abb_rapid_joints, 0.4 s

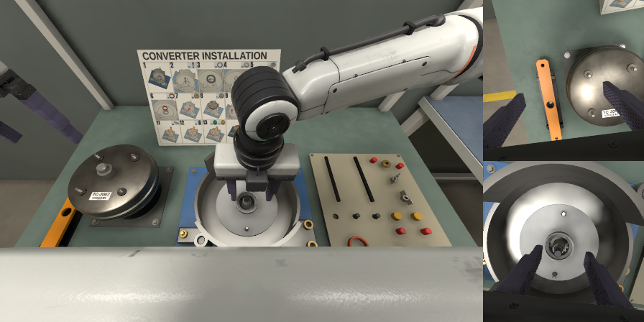R joints 99 18 -98 122 94 -81 104, 298 -23 124, 0 0 -100, -1 -100 0, 69. L joints 76 77 -57 103 91 -109 25, 399 436 213, 0 0 -100, -1 -100 0, 128. Torso joints 333. Base. Head 0 57. Camera 140 0 514, 54 0 -84, 0 -100 0
T_ROB_R: MoveAbsJ [99.3,17.7,-98.1,122.5,94.4,-80.7,104.3], vmax, fine, tool0;
T_ROB_R: g_MoveTo 68.8;
T_ROB_L: MoveAbsJ [75.5,77.2,-56.8,103.4,91.5,-109.1,24.9], vmax, fine, tool0;
T_ROB_L: g_MoveTo 128.0;
Set_torso [332.9];
Set_base [0.0,0.0,0.0];
Set_head [-0.1,57.3];

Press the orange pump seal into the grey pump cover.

T_ROB_R: MoveAbsJ [102.1,33.7,-98.3,130.4,96.6,-82.4,96.0], vmax, fine, tool0;
T_ROB_R: g_MoveTo 66.7;
T_ROB_L: MoveAbsJ [75.4,77.3,-56.9,103.4,91.5,-109.0,24.9], vmax, fine, tool0;
Set_head [0.0,57.3];
